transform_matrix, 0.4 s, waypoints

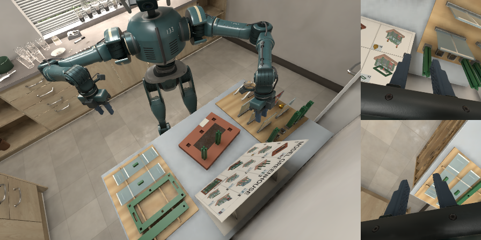R 369 -329 1093, 1 1 -100, 34 94 1, 40. L 569 343 992, 20 10 -97, -44 90 0, 34. Base. Camera 930 -43 1641, -59 4 -81, 25 96 -13
right matrix: -0.941 0.339 0.006 0.369 0.339 0.941 0.007 -0.329 -0.003 0.009 -1.000 1.093; gripper: 0.040
left matrix: -0.876 -0.438 0.202 0.569 -0.428 0.899 0.097 0.343 -0.224 -0.002 -0.975 0.992; gripper: 0.034
base: 0.000 0.000 0.000

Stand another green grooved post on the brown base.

right matrix: -0.941 0.338 0.006 0.369 0.339 0.941 0.007 -0.328 -0.004 0.009 -1.000 1.093
left matrix: -0.906 -0.369 0.210 0.576 -0.359 0.930 0.082 0.504 -0.226 -0.001 -0.974 0.989
